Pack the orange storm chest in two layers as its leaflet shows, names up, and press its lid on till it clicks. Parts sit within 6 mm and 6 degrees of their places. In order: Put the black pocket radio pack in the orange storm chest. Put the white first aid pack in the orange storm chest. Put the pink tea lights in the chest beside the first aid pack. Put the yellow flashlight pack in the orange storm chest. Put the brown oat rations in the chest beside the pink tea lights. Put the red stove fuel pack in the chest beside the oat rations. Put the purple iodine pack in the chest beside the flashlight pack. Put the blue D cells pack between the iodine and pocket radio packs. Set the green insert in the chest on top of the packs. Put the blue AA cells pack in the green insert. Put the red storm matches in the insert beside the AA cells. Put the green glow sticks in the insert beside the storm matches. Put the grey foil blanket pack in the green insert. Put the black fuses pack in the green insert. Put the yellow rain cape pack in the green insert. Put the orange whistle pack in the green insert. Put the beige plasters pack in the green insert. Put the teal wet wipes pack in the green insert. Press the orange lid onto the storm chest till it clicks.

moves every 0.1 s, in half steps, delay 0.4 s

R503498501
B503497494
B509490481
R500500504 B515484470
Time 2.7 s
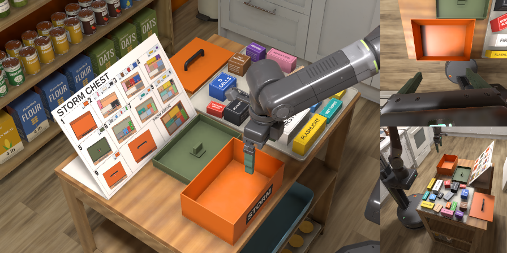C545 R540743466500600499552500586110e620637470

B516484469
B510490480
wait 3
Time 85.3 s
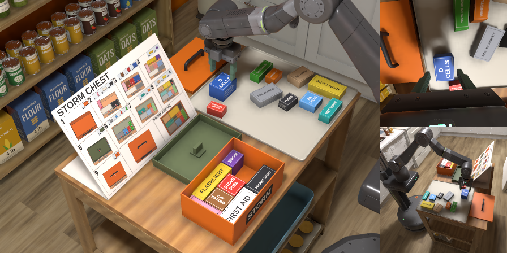C545 R520782589500600500581500441067e578676533

hold
R501498497
hold
hold
hold
R503516498
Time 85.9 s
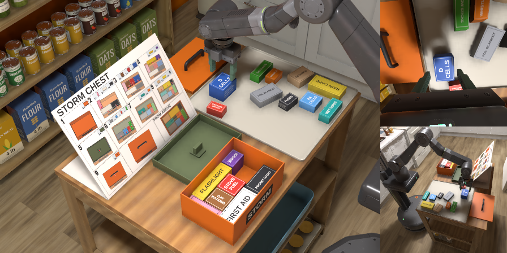C545 R520782589500600500581500441067e578676533

R504534495
R502538496
R502528499
R502514499
hold
hold
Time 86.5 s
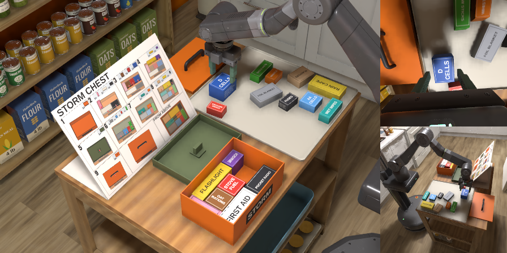C545 R520786588500600500581500441067e577677533

R502498499500500500483
R502500499
hold
hold
hold
hold
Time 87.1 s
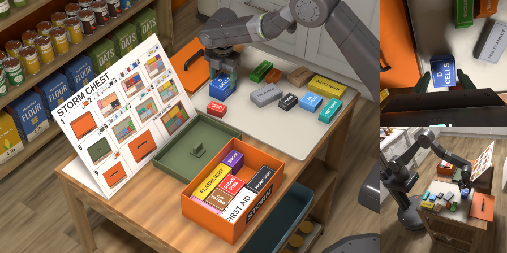C545 R520790588500600500581500441067e576679534

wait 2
R503472501
R502442499
R503410493
R505398479
R508402458
R511418434
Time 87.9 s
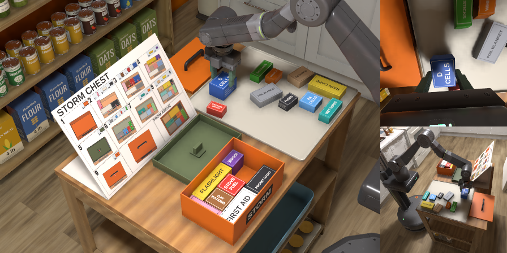C545 R520787588500600500581500441058e576678534

R514440413
R517462399
R518480394
R518490394
R518494394
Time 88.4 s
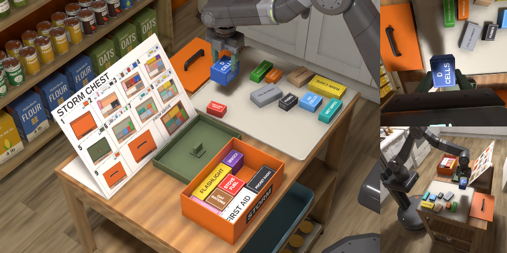C545 R522764577500600500581501441058e584664525

R518496391
R518496391
R519498393
R518498394
R518498394
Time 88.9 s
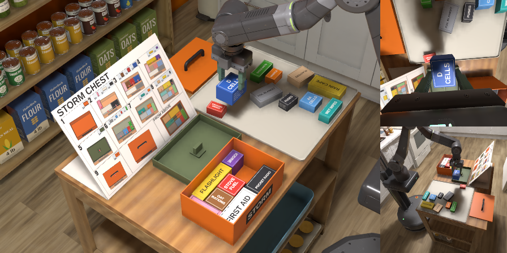C545 R526760549500600501581500441058e592652509

R519496393
R519496393
R518498394
R517500399
R515504422498500501500
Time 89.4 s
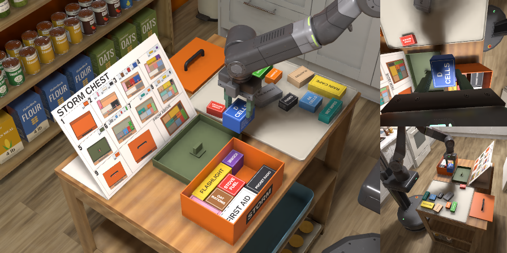C545 R530760520500600501581500441058e599646495

R510508450
R507506478
R503502493
hold
hold
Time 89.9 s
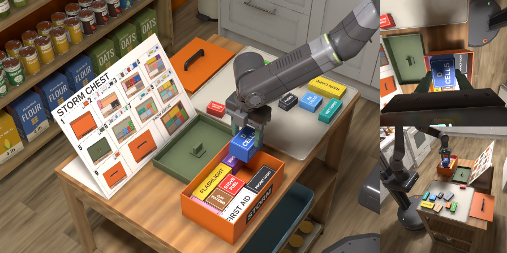C545 R534761495500600500581500441058e604643484

hold
hold
R502496503
hold
R504496502
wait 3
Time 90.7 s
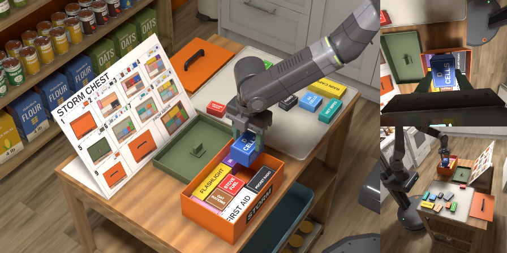C545 R534762494500600500581500441058e604643483

R502518499
R502540499
R502560499
R502566499
R503560501
R503548501
R503540501
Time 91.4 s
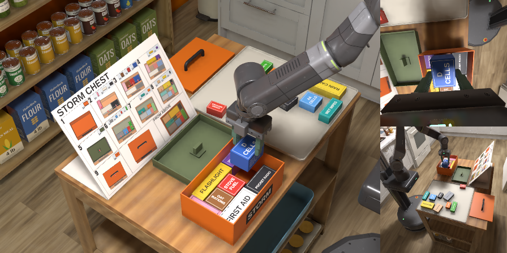C545 R534768494500600500581500441058e601644483

R503536501
R503530501
R503522501500500500510
R504512499500500500503
R503502501
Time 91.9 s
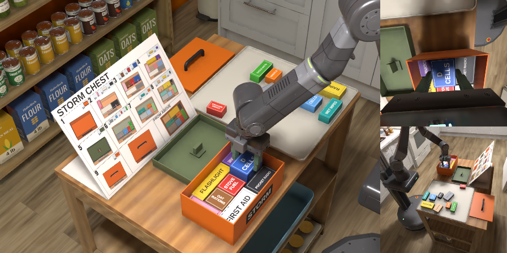C545 R534783494500600500581500441058e591651482

hold
hold
hold
hold
R503468501
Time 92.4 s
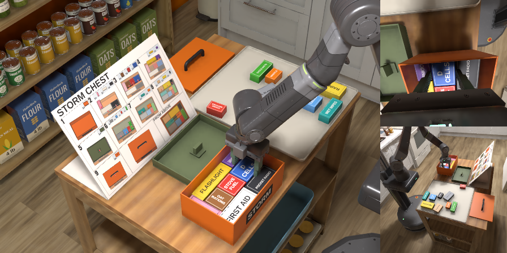C545 R534788494500600500581500441061e587653481

R503438501500500500469
R501420504
R492420510
R463436527
R436458548
R418482560
R411496565
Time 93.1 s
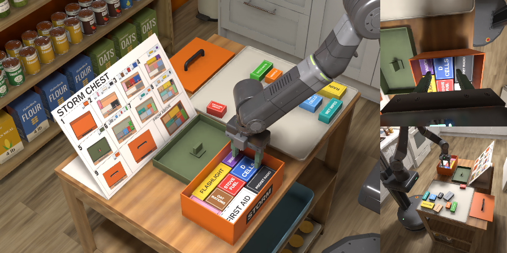C545 R534777494500600500581500441061e594649482

R409512566
R414528563
R426552555
R443568544
R466566525
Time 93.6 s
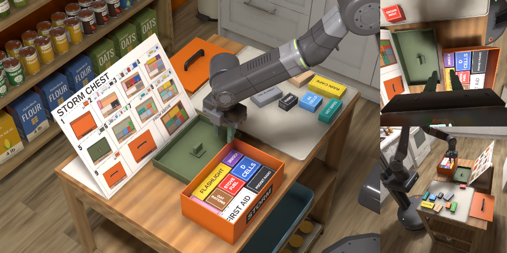C545 R517768506500600500581500441030e588652488

R487552509
R498528501
R503508501
hold
hold
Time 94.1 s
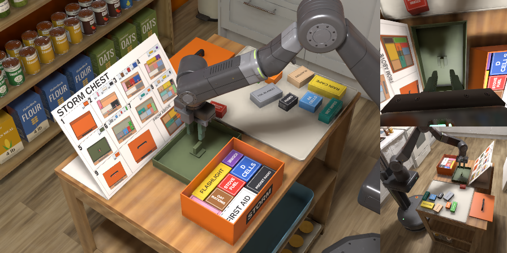C545 R499781519501600500581499441030e571669495

R506516506
R512534511
R512544511
R507542507
R504538502
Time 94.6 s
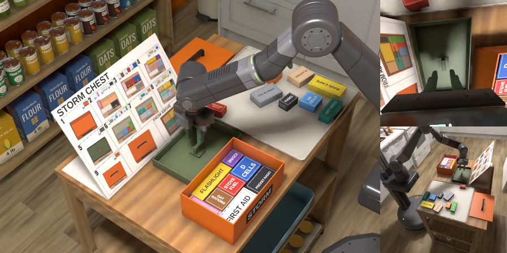C545 R498785519500600500581500441030e569671495

R503532501
R503516501
hold
R503498501
R503498501501500502477
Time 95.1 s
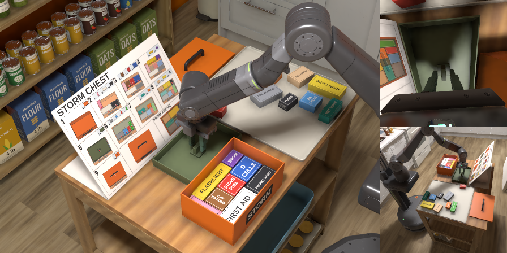C545 R500796521500600500581500441030e565675497

hold
hold
R503500501
hold
hold
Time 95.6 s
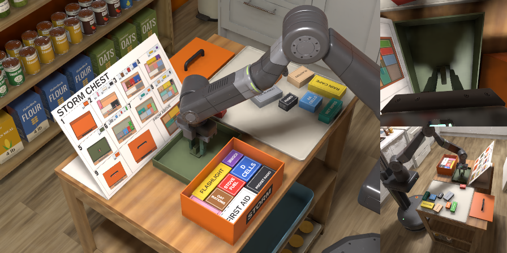C545 R500798521500600500581500441030e564676497

hold
hold
R503474501500500500504
R503446501
R503418501
R503404501
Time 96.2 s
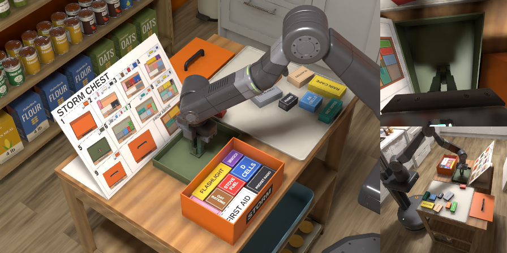C545 R500798521500600500581500441012e564676497

R503402501
R502412496
R507434478
R512456453
R517478426
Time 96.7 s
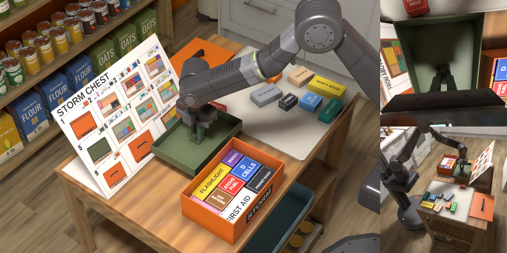C545 R500781521500600500581500441012e571669496

R520490404
R525496394
R525496394
R524498397
R522500401
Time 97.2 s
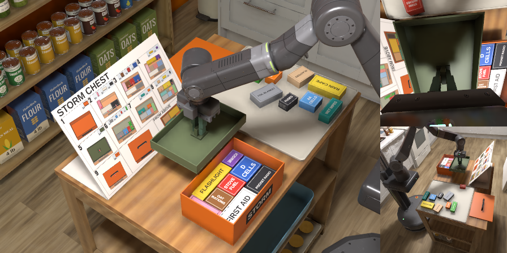C545 R503769509500600500581500441012e578660491

R518504423
R512508451
R507504478
hold
hold
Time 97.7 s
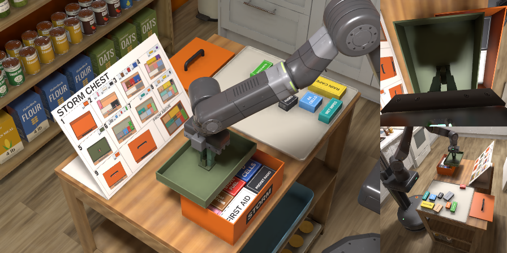C545 R508769481500600501581500441012e584656477

R503498501
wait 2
R523496499501500504500
R544494497500500507500
R557492498501500509500
R559494499501500509500
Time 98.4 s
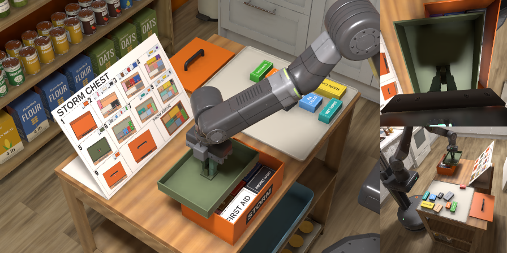C545 R509770477500600500581500441012e584656474

R554500497500500507500
R545506499499500506500
R529510500
R516510502502500499500
R507512503501500494500
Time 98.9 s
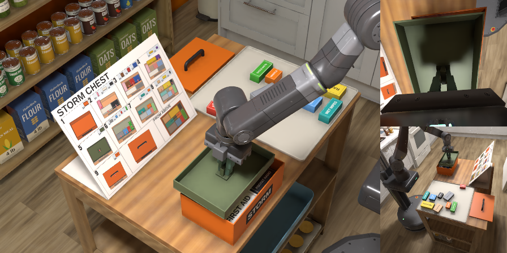C545 R521770476493600501580506441012e593650474

R504516502499500491500
R503518501498500489500
R502516499499500491500
R504508499500500493500
hold
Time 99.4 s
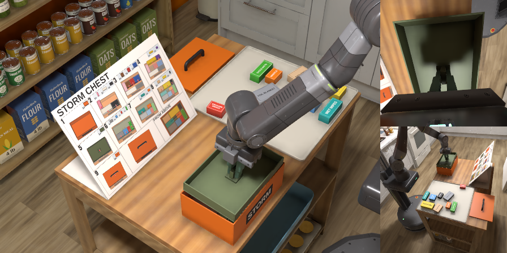C545 R525773476494600501580506441012e595648474

R504498499
hold
R504500499
R503516501
R502534499
R502538499
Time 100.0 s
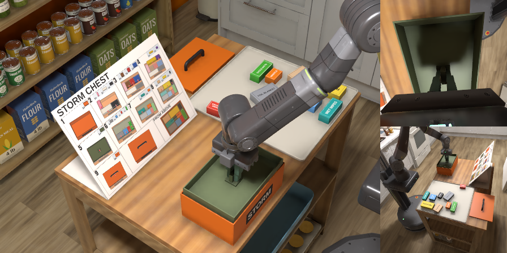C545 R525776476500600501580500441012e591651474

R502530499498500501512
R503516501
hold
hold
hold
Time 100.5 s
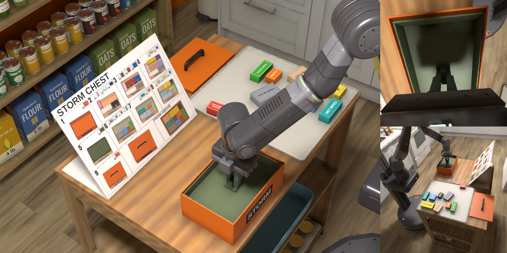C545 R525783476500600501580500441012e587654473

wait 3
R503470501
R504442502500498500540
R508428509501496502500
R517434522502490499500
R534450547502478499500
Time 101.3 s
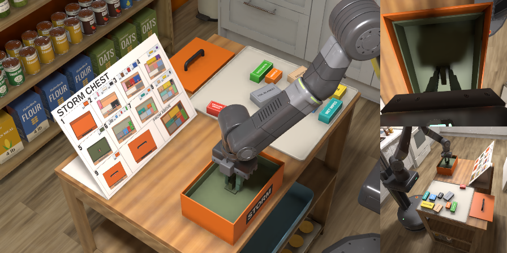C545 R525784476500600500580500441024e586655473

R549470568500468500500
R557486580500462500500
R558494582500462500500
R558498582502462499500
R559500581502462499500
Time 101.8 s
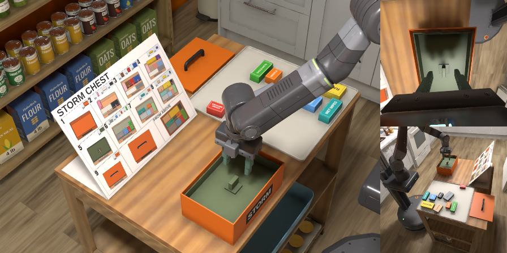C545 R529769481500600501585501448063e597647477

R559500581502460499500
R560500582502460499500
R558498582500462500500
R558498582500462500500
R558498582502462499500
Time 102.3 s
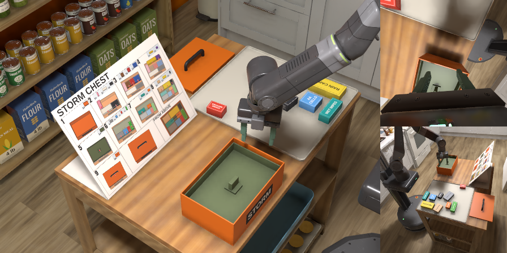C545 R543767503499600500598501481064e606642487

R557500580502462499500
R557500580502462499500
R558500582502462499500
R557500580502460499500
R557500580502460499500
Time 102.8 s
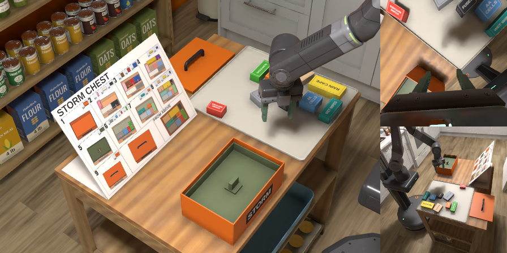C545 R559767525499600500599501517064e614639495

R557502580502462499500
R557508580502462499500
R555522581502462499500
R554538580502462499500
R546560568501468497500
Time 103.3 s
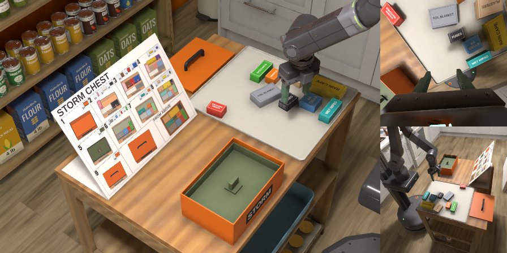C545 R574768546499600500586501551064e618639504

R536576553502474499500
R521572531502484499500
R511554512
R503528501
hold
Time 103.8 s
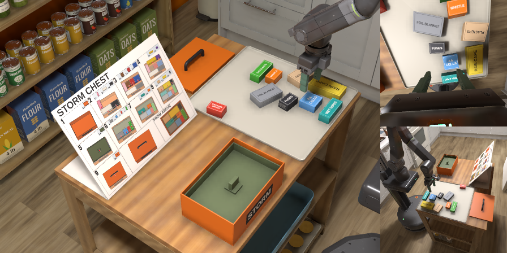C545 R588776567499600499564501576064e616643519

hold
hold
R500500500
hold
R501506497
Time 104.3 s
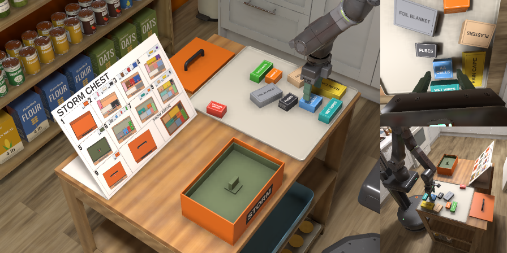C545 R591788571500600500559500581064e610649528

R501520497
R501528497
R502530499
R502526496
R502522496
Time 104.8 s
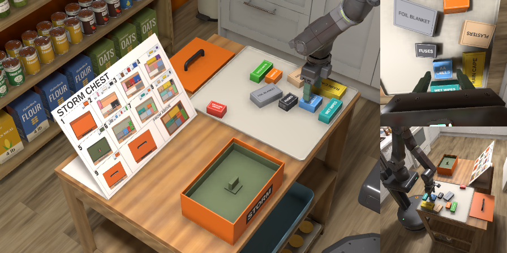C545 R591788571500600500559500581064e610649529

R501516497
hold
hold
R502498499500500500484
hold
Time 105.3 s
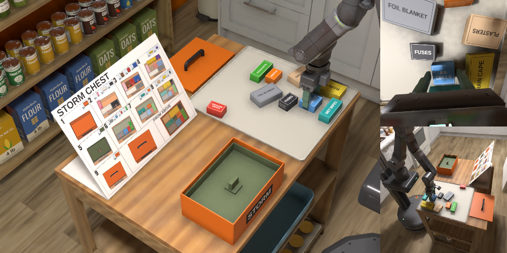C545 R591796571500600500559500581064e605654533

R502500499
hold
hold
hold
hold
